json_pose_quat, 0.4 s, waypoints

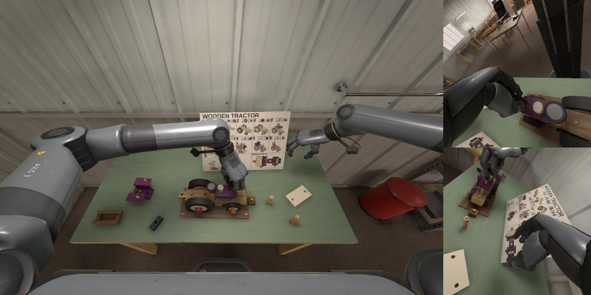R 522 -321 1014, 1 0 -100, 34 94 0, 43, tips 17 17 123, 26 77 125, 6 76 124, -13 40 67. L 393 -34 1002, -1 3 -100, 73 68 1, 9, tips 17 -34 123, 25 -62 125, 6 -58 124, -14 -43 56. Base. Head 0 50. Camera 127 0 1528, 64 0 -77, 0 -100 0
{"right": {"position": [0.522, -0.321, 1.014], "rotation": [0.003, 0.175, 0.985, 0.001], "gripper": 0.043, "thumb": [0.017, 0.017, 0.123], "index": [0.026, 0.077, 0.125], "middle": [0.006, 0.076, 0.124], "ring": [-0.013, 0.040, 0.067]}, "left": {"position": [0.393, -0.034, 1.002], "rotation": [0.009, -0.399, -0.917, -0.010], "gripper": 0.009, "thumb": [0.017, -0.034, 0.123], "index": [0.025, -0.062, 0.125], "middle": [0.006, -0.058, 0.124], "ring": [-0.014, -0.043, 0.056]}, "base": [0.000, 0.000, 0.000], "head": [0.002, 0.873]}

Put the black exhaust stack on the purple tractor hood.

{"right": {"position": [0.522, -0.321, 1.015], "thumb": [0.017, 0.018, 0.123], "ring": [-0.013, 0.041, 0.067]}, "left": {"position": [0.394, -0.034, 1.000], "rotation": [0.012, -0.400, -0.916, -0.004], "gripper": 0.000, "thumb": [0.018, -0.045, 0.120], "index": [0.024, -0.053, 0.122], "middle": [0.006, -0.055, 0.123], "ring": [-0.013, -0.043, 0.056]}, "head": [0.002, 0.874]}
